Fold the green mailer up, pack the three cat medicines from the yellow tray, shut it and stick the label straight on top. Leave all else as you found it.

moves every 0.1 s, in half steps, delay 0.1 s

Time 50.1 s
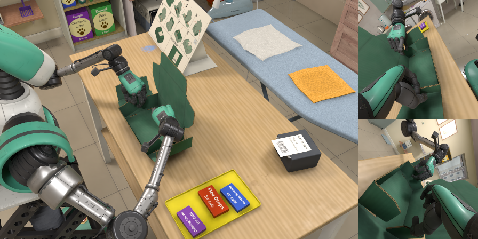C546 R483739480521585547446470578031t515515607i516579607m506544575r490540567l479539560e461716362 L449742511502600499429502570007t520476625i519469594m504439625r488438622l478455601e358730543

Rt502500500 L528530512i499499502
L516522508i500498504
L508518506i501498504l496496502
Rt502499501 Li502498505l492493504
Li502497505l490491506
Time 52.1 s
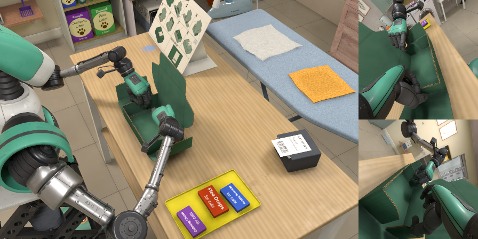C546 R483739480521585548445470578031t516516607i516579607m506544575r490540567l479539560e461716362 L453745513504600500429503570007t521477625i521469594m504439625r488441621l483456599e361730542

L504524504i498497506r499495501l492489507
R506492501500500504500 L504528506i498497506r499503499l493489506
R504466497499500506500t501499500 L504530506i499496506m500501500r500507499l492493505
R506450483497502514500t499500500 L502532505i499497505m501504500l491495504
R512460463492504525500t498501500 Li501497504m501506500r501506498l491498504
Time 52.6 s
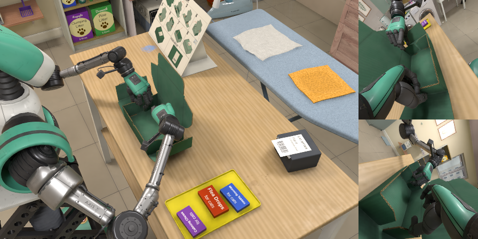C546 R482735479519586547446469578032t518514607i516579607m506544575r490540567l479539560e462715362 L454745513505600500429504570009t520476625i518468596m504437626r487434623l485452601e361730542

R518474451487506534500 Li502498502m500508499r501508497l491499504
R522482446486506538500 Li503498501m500507498r501508497l490499504
R524482443487506538500 Lm499503498l489496504
R525482436490504538500e496476473 L500528504i502499502m499498499r499502499l487493505
R535482426497502532500 Li501499504m500495501r498497501l488493505
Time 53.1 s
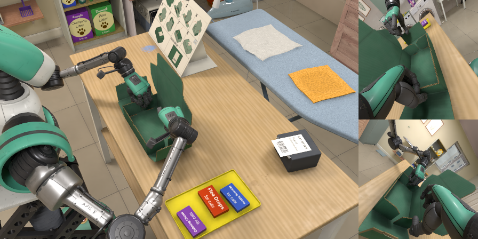C546 R485728465495592539460463584031t516515607i516579607m506544575r490540567l479539560e462710357 L454745513505600500429504570004t520476625i520469594m504445624r488442620l486458599e361730542

R548484412507502521500 Li500499505m500495501r497492503l489492505
R555488404517500515500 Li498499505r498489504l490491505
R557488403519500512500 Li498498506r500495501l490490505
R544492430514500507500 Li498498506r502501499l491489506
R522498469507500504500 Li499497506m500500501r502504498l490489506
